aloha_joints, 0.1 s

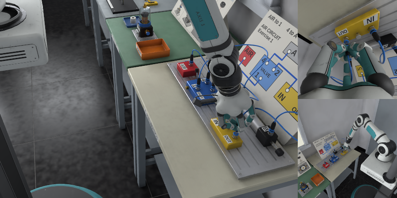R joints 18 62 91 19 9 -47, 666 -178 93, 32 -5 -95, 93 20 31, 8, tips 0 -11 143, 10 -3 143, 8 8 143, -9 9 143, -11 -4 143. Torso joints 875. Base. Camera 206 -770 771, 22 74 -64, 96 -29 0
[0.306, 1.082, 1.586, 0.334, 0.151, -0.825, 0.05, 0.000, -0.011, 0.143, 0.010, -0.003, 0.143, 0.008, 0.008, 0.143, -0.009, 0.009, 0.143, -0.011, -0.004, 0.143, 0.875, 0.000, 0.000, 0.000]

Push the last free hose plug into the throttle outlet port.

[0.305, 1.085, 1.588, 0.340, 0.147, -0.831, 0.05, 0.000, 0.005, 0.131, -0.015, 0.005, 0.123, -0.010, -0.013, 0.122, 0.009, -0.012, 0.123, 0.014, 0.004, 0.124, 0.875, 0.000, 0.000, 0.000]
